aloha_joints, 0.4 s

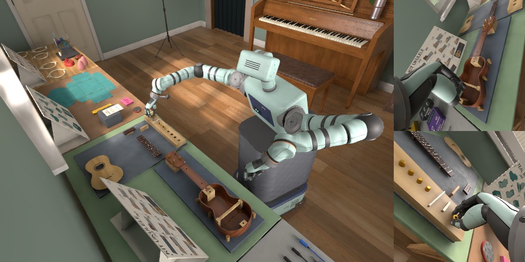R joints 56 83 -31 83 104 -64 16, 640 -443 48, 0 0 -100, 97 24 0, 7, tips 12 29 104, 20 48 106, 5 48 105. L joints 61 131 -36 124 135 -51 17, 472 354 203, 0 0 -100, -94 35 0, 0, tips 18 -37 68, 15 -41 105, 5 -37 62. Torso joints 90. Base. Camera 885 831 1003, -29 -69 -66, -90 44 -7
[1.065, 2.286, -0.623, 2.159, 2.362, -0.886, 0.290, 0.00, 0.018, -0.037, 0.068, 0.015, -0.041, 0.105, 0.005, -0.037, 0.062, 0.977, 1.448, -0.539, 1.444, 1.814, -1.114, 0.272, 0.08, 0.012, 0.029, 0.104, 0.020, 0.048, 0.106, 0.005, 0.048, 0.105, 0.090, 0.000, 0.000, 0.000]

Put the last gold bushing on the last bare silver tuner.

[1.066, 2.287, -0.625, 2.159, 2.363, -0.885, 0.289, 0.00, 0.019, -0.037, 0.068, 0.014, -0.041, 0.105, 0.005, -0.037, 0.062, 1.059, 1.478, -0.546, 1.501, 1.837, -1.206, 0.379, 0.00, 0.013, 0.038, 0.102, 0.019, 0.044, 0.104, 0.005, 0.045, 0.104, 0.090, 0.000, 0.000, 0.000]
